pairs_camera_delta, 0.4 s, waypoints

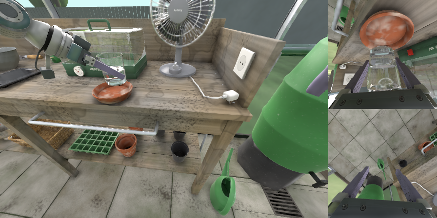R 192 -5 89, 0 78 63, -62 -49 61, 80. L -173 -130 401, 55 19 82, -69 -46 57, 74. Camera 243, 0 -78 -63

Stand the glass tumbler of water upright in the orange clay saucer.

R: position x=+0 y=+0 z=+0 rotation rx=+0.0 ry=+0.0 rz=+0.0 | L: position x=-24 y=+14 z=+15 rotation rx=+0.0 ry=-2.7 rz=-2.2 grip=-10
